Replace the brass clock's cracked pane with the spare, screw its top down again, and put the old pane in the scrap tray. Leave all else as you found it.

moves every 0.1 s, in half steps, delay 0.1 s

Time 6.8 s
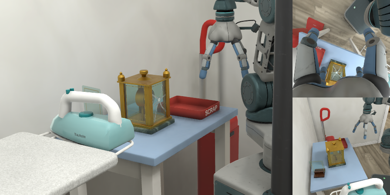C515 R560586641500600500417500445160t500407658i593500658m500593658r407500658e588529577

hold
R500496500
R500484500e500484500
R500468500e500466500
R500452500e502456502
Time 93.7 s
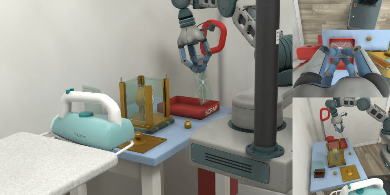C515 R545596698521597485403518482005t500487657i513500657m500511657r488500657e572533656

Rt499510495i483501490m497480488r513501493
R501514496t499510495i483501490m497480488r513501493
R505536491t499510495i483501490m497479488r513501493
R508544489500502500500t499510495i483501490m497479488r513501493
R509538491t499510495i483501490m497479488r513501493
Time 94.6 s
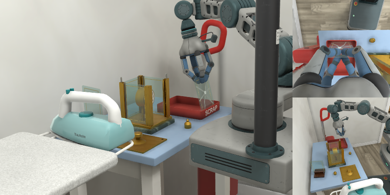C515 R546606696521597485403518483005t500487657i513500657m500511657r488500657e574542656

Rt499510495i483501490m497479487r513501493
Rt499510495i483501490m497479487r513501493
Rt499510495i484501491m497480488r513501493
Rt500505498i492500496m499490495r506500497
Rt500499500i501500500m500501500r499500500
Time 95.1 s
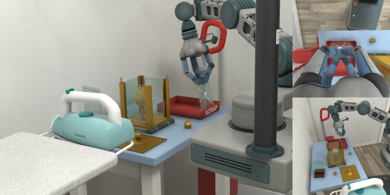C515 R547606696521597485403518483005t500487657i513500657m500511657r488500657e574542656

Rt500498500i502500500m500502500r498500500
Rt500496500i504500500m500504500r496500500
Rt500488500i511500500m500514500r488500500
Rt500474499i526500499m500528498r473500499
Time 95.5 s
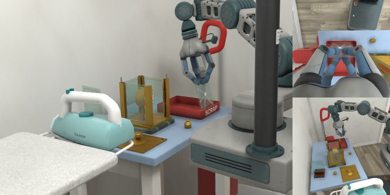C515 R547606696521597485403518483013t500483657i517500657m500515658r484500657e574542656

Rt500469500i532500500m500534499r467500500
Rt500478500i524500500m500524500r476500500
hold
Ri504500500
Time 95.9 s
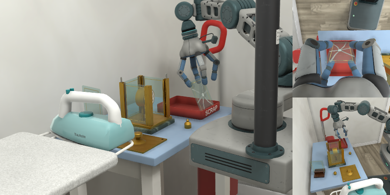C515 R547606696521597485403518483076t500452657i547500658m500547657r453500658e574542656

Rm500501500
hold
R493506505
R480516515
R469526523
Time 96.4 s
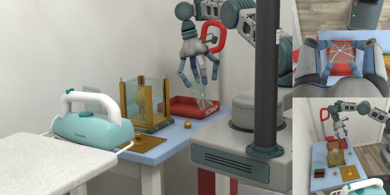C515 R546607696521597485403518483080t500451657i549500658m500549658r451500657e574543657

R466532526
R465534524
R467536522
R469540521
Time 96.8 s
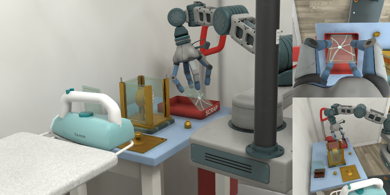C515 R539613701521597485403518483080t500451657i549500658m500550658r450500657e568549662

R473544519
R474548516
R478548516
R484544513
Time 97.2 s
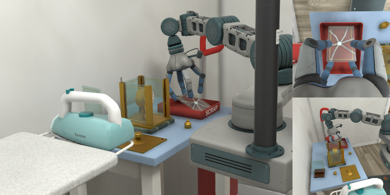C515 R533622705521597485403518483080t500451657i549500658m500550658r450500657e562558666

R487538510
R489528508
R487516508
R489506506
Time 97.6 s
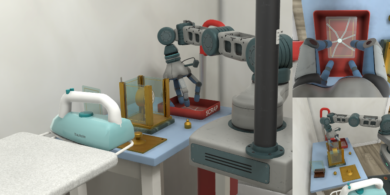C515 R530631708521597485403518483080t500451657i549500658m500550658r450500657e559567668

hold
R500500500
hold
Rt500501500i499500500m500499500r501500500
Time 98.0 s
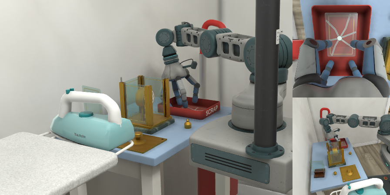C515 R529631709521597485403518483080t500451657i549500658m500550658r450500657e558568668

R500470498500504500500t500511500i488500500m500488500r512500500
R498426498502510500500
R491394495508522499500t500511500i488500500m500488500r512500500
R482388489510536498500t500501500i498500499m500498499r502500499
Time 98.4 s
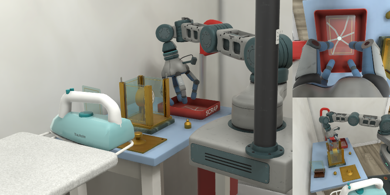C515 R529624709520597485403518486063t500459657i541500658m500541658r458500658e558561668

R469396481512542498500t500504499i493500498m500493498r507500498
R455404473512544500500t500504500i495500500m500495500r505500500
R439416463512546500500t500504501i496500501m500497501r503500501
R426426457510546500500t500503501i498500501m500498501r502500501
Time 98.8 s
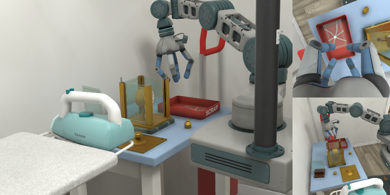C515 R523602705517598488403519516050t500465657i534500657m500534657r466500656e556541661

R417442453510544500500t500502499i496500499m500496499r503500499
R413454449510544500500t500507497i488500496m500488496r512500496
R408464446511544502500t500503499i495500499m500496499r504500499
R404472445511546502500t500506498i492500497m500492497r508500497
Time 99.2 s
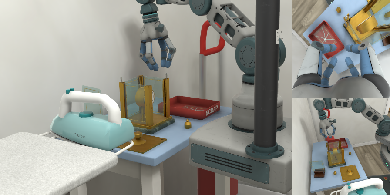C515 R506589696513599491414516548041t500469656i528500656m500529656r470500656e547529653

R404482443509546503500t500497502i507500502m500506502r495500502
R404490443509544503500t500497502i507500502e443494463
R402494443509544503500
R402498443507546503500
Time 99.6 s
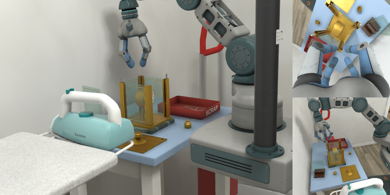C515 R485585684509599494435511575040t500470657i528500656m500529656r471500656e536525644

R402504443507546505500
R404510443507544505500
R406514444507546505500
R404516445507546505500
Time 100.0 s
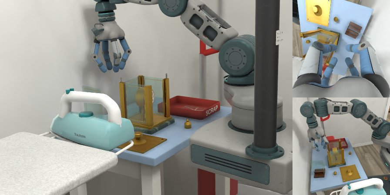C515 R464586672505600496463505593043t500469658i531500657m500531657r469500657e521529637

R408524446507542505500
R417528453505540505500
R442524465503530504500
R471514484502516502500
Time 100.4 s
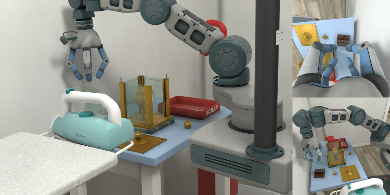C515 R444590662501600499495501600043t500469658i531500657m500531657r469500657e507534630

R493504497
hold
hold
hold
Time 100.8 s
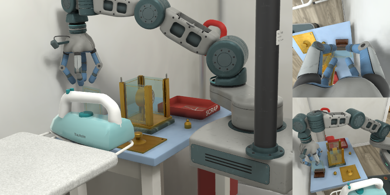C515 R441592660500600500502500600043t500469658i531500657m500531657r469500657e503535629

hold
R510504513t500505500i496500500m500496500r504500500
R523510527500498500500
R528514534t500505500i496500500m500496500r504500500
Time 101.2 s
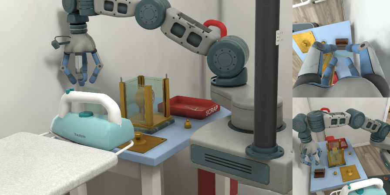C515 R442593661500600500502500600039t500471658i530500657m500530657r471500657e504536629

R525516530500498500500t500505500i496500500m500496500r504500500
R515526518t500505500i496500500m500496500r504500500
R509534509500498500500t500505500i496500500m500496500r504500500
R505534503t500505500i496500500m500496500r504500500
